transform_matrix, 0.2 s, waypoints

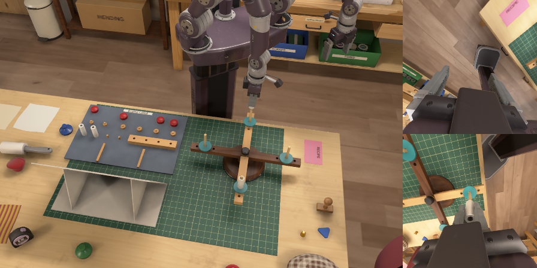R 305 -50 217, -1 -1 -100, -82 58 0, 21. L 285 346 313, 0 0 -100, 0 -100 0, 94. Base. Camera 1168 -665 1311, -57 25 -78, 42 91 -1
right matrix: -0.578 -0.816 -0.009 0.305 -0.816 0.578 -0.008 -0.050 0.012 0.002 -1.000 0.217; gripper: 0.021
left matrix: 1.000 0.000 -0.002 0.285 0.000 -1.000 -0.001 0.346 -0.002 0.001 -1.000 0.313; gripper: 0.094
base: 0.000 0.000 0.000

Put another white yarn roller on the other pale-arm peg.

right matrix: -0.578 -0.816 -0.005 0.306 -0.816 0.579 -0.006 -0.049 0.008 0.001 -1.000 0.207; gripper: 0.000
left matrix: 1.000 0.000 -0.001 0.286 0.000 -1.000 0.000 0.345 -0.001 0.000 -1.000 0.313
base: 0.001 0.000 0.001
